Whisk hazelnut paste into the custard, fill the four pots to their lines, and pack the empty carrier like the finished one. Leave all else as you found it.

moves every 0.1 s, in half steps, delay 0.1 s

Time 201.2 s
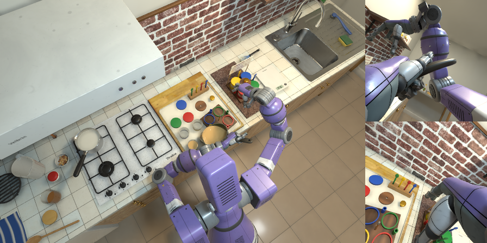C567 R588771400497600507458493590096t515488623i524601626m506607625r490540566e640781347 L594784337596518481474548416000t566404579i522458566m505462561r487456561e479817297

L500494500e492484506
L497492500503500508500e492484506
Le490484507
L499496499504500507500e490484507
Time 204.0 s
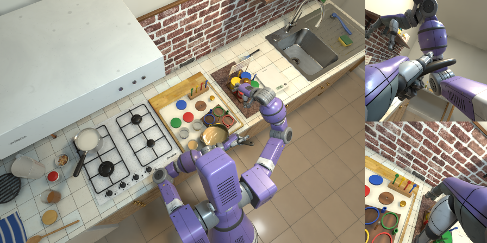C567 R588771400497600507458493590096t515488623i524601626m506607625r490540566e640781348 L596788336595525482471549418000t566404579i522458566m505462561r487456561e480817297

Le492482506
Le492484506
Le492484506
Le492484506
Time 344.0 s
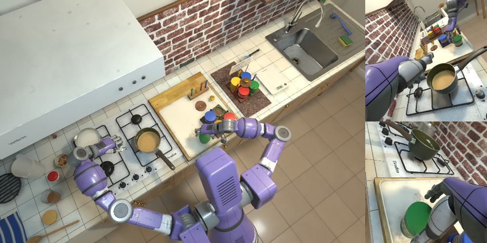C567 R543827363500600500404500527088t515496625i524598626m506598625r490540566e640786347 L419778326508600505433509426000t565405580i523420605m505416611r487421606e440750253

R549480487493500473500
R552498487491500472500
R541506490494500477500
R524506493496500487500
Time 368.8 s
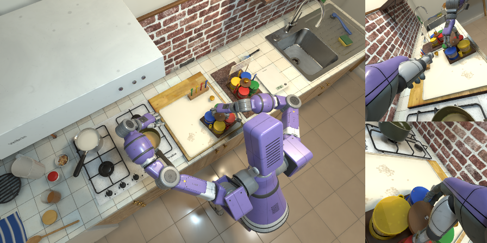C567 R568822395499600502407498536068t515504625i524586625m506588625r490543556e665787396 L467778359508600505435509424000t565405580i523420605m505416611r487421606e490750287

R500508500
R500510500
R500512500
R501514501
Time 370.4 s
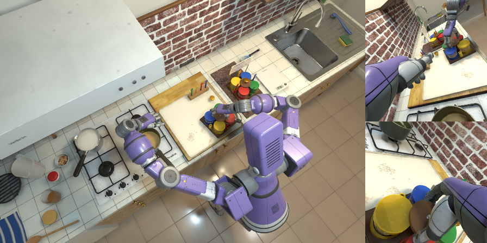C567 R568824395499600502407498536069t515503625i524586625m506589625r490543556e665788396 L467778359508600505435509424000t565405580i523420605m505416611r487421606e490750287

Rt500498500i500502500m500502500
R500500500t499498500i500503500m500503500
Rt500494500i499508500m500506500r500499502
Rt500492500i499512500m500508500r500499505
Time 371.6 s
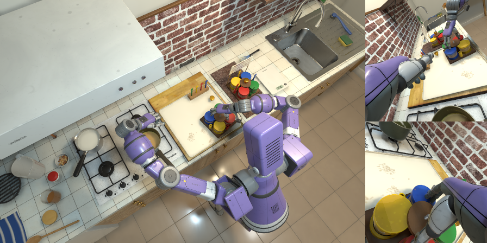C567 R568824395499600502407498536090t515494625i524600626m506599625r490540566e665788396 L467778359508600505435509424000t565405580i523420605m505416611r487421606e490750287

hold
hold
hold
hold
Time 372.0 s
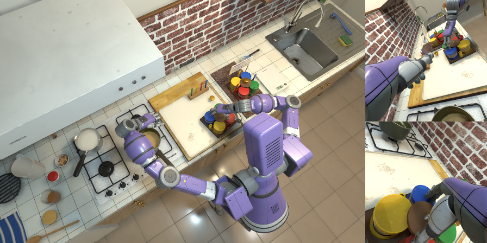C567 R568824395499600502407498536090t515494625i524600626m506599625r490540566e665788396 L467778359508600505435509424000t565405580i523420605m505416611r487421606e490750287

hold
R500474506t500504500i500495500m500495500
R497452517500498500500t500509500i500490500m500489500
R491456550499496499500t500510500i500489500m500488500
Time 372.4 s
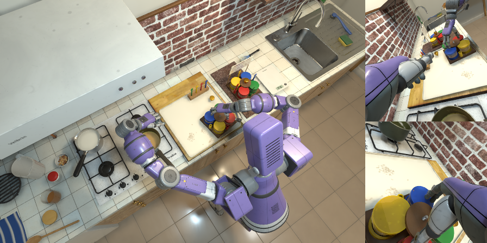C567 R568821396499600502406498535085t515497625i524597626m506596625r490540566e665788396 L467778359508600505435509424000t565405580i523420605m505416611r487421606e490750287

R487480582499494499500t500509500i500490500m500488500
R486502603499492499500t500509500i500489500m500488500
R486516609500490500500t500508500i500489500m500495500
R485522611499492501500t500508500i500496500m500495500
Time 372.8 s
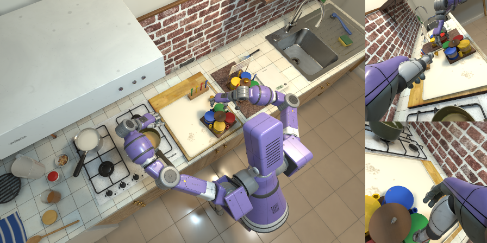C567 R565817413500600501405500531058t515508625i524583626m506581625r490540566e662786397 L467778359508600505435509424000t565405580i523420605m505416611r487421606e490750287

R484524605500492500500t500498500m500499500e456504508
R484536599500492500500t500502499i500497499m500494499r500500499e452506506
R488548584500494500500t500500499i500497500m500498500r500501500
R494560555t500503500i500498500m500499500
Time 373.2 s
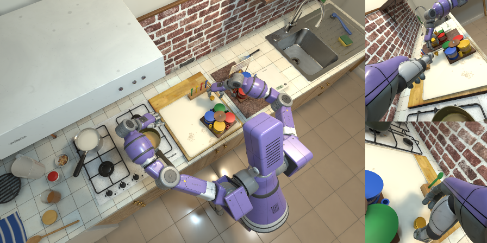C567 R562824434500600499403500525051t515512625i524578625m506577625r490540566e653787398 L467778359508600505435509424000t565405580i523420605m505416611r487421606e490750287

R496554524503498500500t500502500i500499500m500501500
R499534507t500509499i500496499m500497499r500500499
Rt500502500i500500499m500501500r500499500
Rt500501500i500501500m500501500
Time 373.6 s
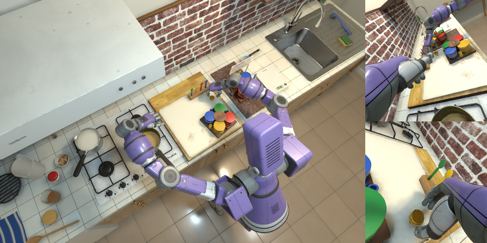C567 R561833439500600500403500523043t515517624i524575625m506576625r490541566e648792398 L467778359508600505435509424000t565405580i523420605m505416611r487421606e490750287

hold
R500502497
R497512494
R497524492t500503500i500498500m500498500
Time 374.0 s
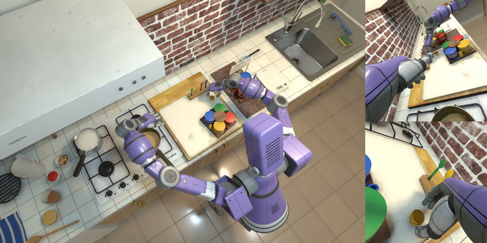C567 R561833439500600500403500523046t515516624i524577625m506577625r490540566e648792398 L467778359508600505435509424000t565405580i523420605m505416611r487421606e490750287

R497528492t500508500i500492500m500492500
R499528496t500512500i500488500m500488500
R500516500500502500500t500511500i500488500m500488500
Rm500493500
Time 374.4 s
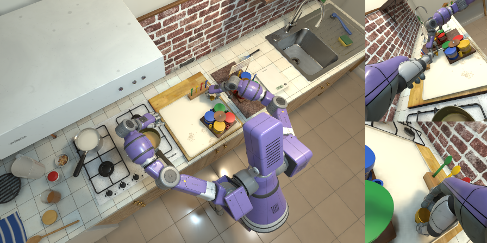C567 R561839438500600500403500523030t515524625i524569625m506569625r490540566e649795397 L467778359508600505435509424000t565405580i523420605m505416611r487421606e490750287

Rt501505498i499500499m500500499r500500499
Rt501513496i499498498m500498497r500500497
Rt502517495i499495498m499495497
R500502500t501515496r500500497
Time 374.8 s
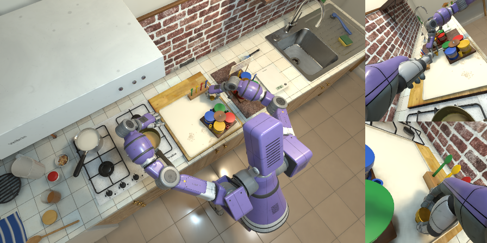C567 R561839438500600500403500524028t515526624i524569625m507569625r490540564e649795397 L467778359508600505435509424000t565405580i523420605m505416611r487421606e490750287

Rt501515496i499491498m499491498r500500497
hold
Rm500492498r500500497
R500498500r500500497
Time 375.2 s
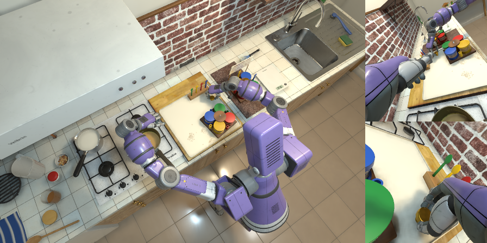C567 R561839438500600500403500524027t515526624i524568625m506568625r490540561e649795397 L467778359508600505435509424000t565405580i523420605m505416611r487421606e490750287

R500478500
R500452500500498500500r500501498
R500422492500494500500
R504408479500490500500e504456507
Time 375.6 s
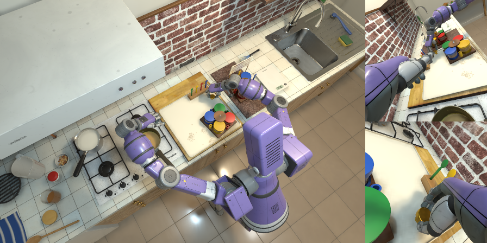C567 R561832438500600500403500523027t515526624i524568625m506568625r490540558e649793398 L467778359508600505435509424000t565405580i523420605m505416611r487421606e490750287

R506414459500480500500r500501499
R512434442500470500500
R515462430499464499500
R515472428497462500500r500501499
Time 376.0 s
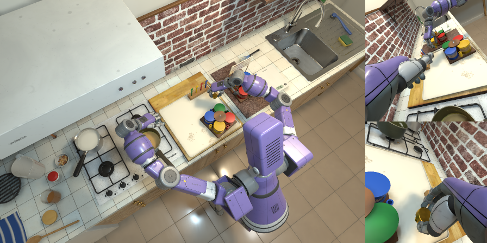C567 R563817428500600501400500507027t515526624i524568625m506568625r490542557e651786398 L467778359508600505435509424000t565405580i523420605m505416611r487421606e490750287

R513480426497462500500
R513482426500462500500
R513482426500462500500e513494498
R515482428497462500500
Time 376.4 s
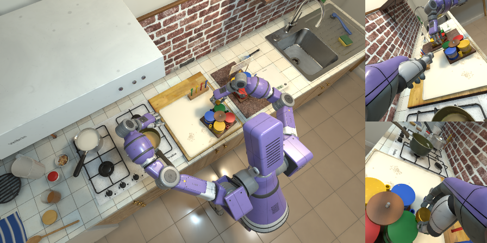C567 R566812413500600501402500480027t515526624i524568625m506568625r490543556e655786398 L467778359508600505435509424000t565405580i523420605m505416611r487421606e490750287

R515482430497462500500
R513486432499464499500
R509504448500474500500
R504526467500484500500
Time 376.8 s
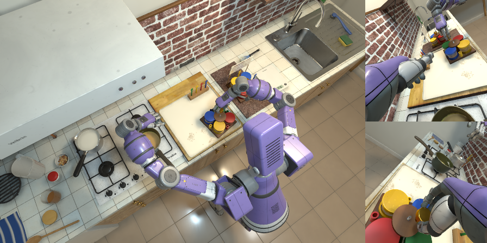C567 R569809399500600500411500455027t515526624i524568625m506568625r490543556e656785398 L467778359508600505435509424000t565405580i523420605m505416611r487421606e490750287

R503526486
R501510496499498499500
R500500500
hold
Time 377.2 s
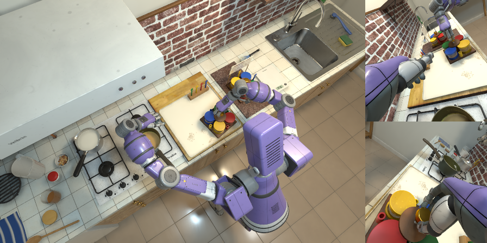C567 R569813396501600500413500451027t515526624i524568625m506568625r490543556e657788397 L467778359508600505435509424000t565405580i523420605m505416611r487421606e490750287

hold
R500502503499500501500
R501506504
R501508504
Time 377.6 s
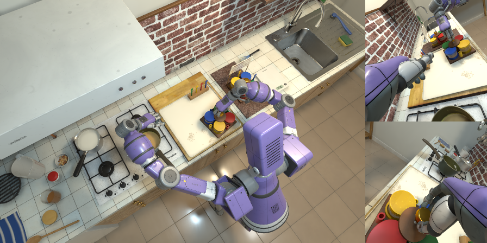C567 R569814396500600499413500451027t515526624i524568625m506568625r490543556e657788398 L467778359508600505435509424000t565405580i523420605m505416611r487421606e490750287

R500508503
R500510500
R500510500
R500510500
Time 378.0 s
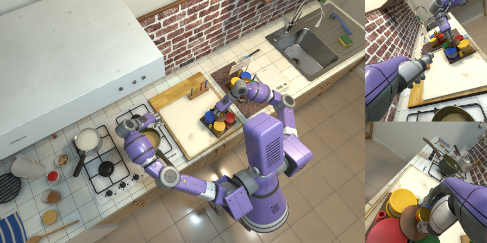C567 R569816396500600499413500451027t515526624i524568625m506568625r490543556e657789397 L467778359508600505435509424000t565405580i523420605m505416611r487421606e490750287

R500510500501500501500t500515496m500492497r499501500
R500500500500500500500
hold
hold
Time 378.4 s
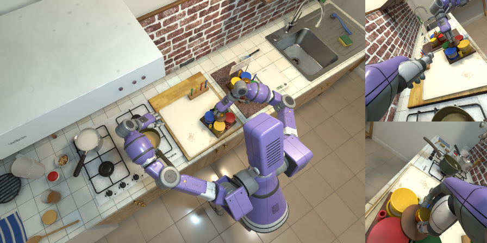C567 R569816396500600499413500451027t515526624i524568625m506568625r489543556e657790397 L467778359508600505435509424000t565405580i523420605m505416611r487421606e490750287

hold
hold
hold
R499498501501500501500
